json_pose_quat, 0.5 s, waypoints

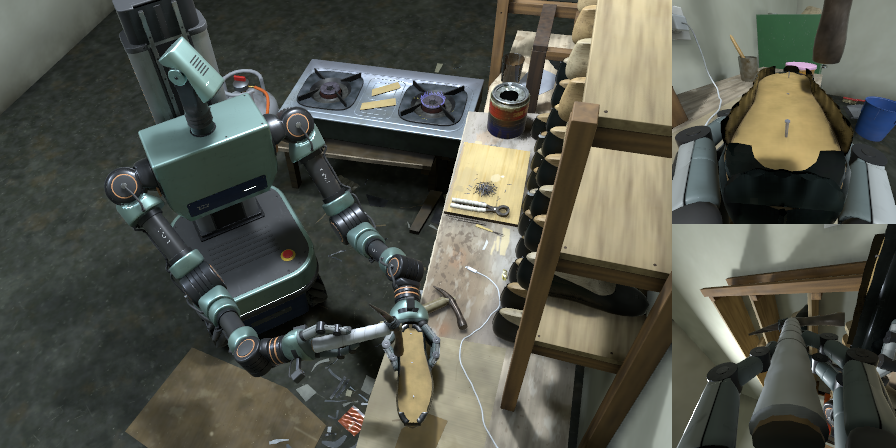R 722 85 191, 43 82 38, 18 34 -92, 17, tips 0 -12 145, 12 26 146, -12 19 145. L 786 204 63, 89 -42 -15, -43 -90 0, 54, tips 0 35 145, 12 -39 146, -12 -34 147. Camera 1352 -122 1281, -63 22 -75, 43 90 -10
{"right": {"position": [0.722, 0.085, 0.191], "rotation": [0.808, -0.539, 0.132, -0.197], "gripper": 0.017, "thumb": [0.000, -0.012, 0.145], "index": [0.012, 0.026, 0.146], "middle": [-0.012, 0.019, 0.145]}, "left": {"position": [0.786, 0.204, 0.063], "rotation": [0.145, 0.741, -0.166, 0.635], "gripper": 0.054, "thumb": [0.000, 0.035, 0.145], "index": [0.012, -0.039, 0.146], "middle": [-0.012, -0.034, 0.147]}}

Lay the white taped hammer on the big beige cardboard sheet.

{"right": {"position": [0.706, 0.064, 0.190], "rotation": [0.724, -0.642, 0.138, -0.208], "gripper": 0.003, "thumb": [0.000, 0.010, 0.133], "index": [0.012, 0.005, 0.139], "middle": [-0.012, 0.007, 0.141]}, "left": {"position": [0.750, 0.238, 0.117], "rotation": [0.132, 0.766, -0.162, 0.608], "gripper": 0.040, "thumb": [0.000, 0.011, 0.139], "index": [0.012, -0.020, 0.143], "middle": [-0.012, -0.014, 0.142]}}
